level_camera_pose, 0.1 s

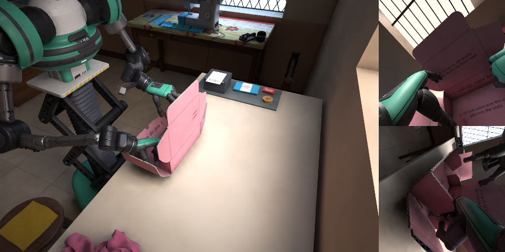R -100 663 545, 55 77 -32, 51 0 86, 0, tips 18 37 105, 19 51 107, 6 46 62, -10 43 56, -22 42 51. L -65 565 721, 42 89 -17, -84 45 30, 96, tips 15 12 123, 24 -106 124, 6 -106 125, -10 -40 67, -21 -39 60. Base. Camera 697, 0 66 75, 100 0 0
R475666386555577468551500586000t500500500i500500500m500500500r500500500l500500500 L484641430542589483416545530096t500500500i500500500m500500500r500500500l500500500 B500500500

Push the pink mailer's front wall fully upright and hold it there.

R475668386554578468551500586000t503518490i504484488m500500501l501499501 L485640435554583484421556524096r500501500l500499500
